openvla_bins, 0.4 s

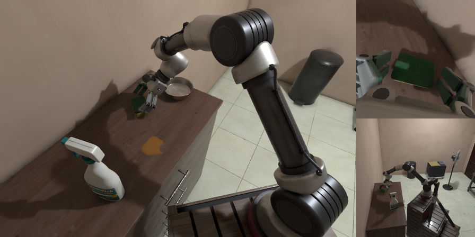R -170 -72 886, -67 65 37, -34 -71 62, 110. Camera 659, 3 -67 -74

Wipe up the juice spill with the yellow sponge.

124 133 131 128 128 128 250
